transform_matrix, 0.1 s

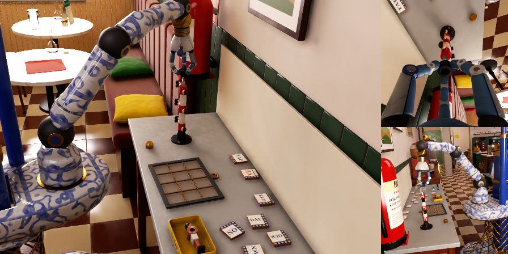R 580 121 316, 13 9 -99, -46 89 2, 23, tips 0 -19 146, 18 10 146, -17 9 146. Base. Camera -140 -1165 841, 45 76 -46, 87 -49 4
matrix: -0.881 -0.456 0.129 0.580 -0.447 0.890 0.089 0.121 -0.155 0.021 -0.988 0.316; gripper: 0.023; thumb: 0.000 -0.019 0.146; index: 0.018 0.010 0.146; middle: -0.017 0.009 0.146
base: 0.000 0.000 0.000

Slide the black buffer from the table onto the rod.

matrix: -0.875 -0.483 0.039 0.588 -0.479 0.874 0.084 0.129 -0.075 0.055 -0.996 0.317; gripper: 0.009; thumb: 0.000 -0.009 0.142; index: 0.003 0.002 0.139; middle: -0.003 0.003 0.139
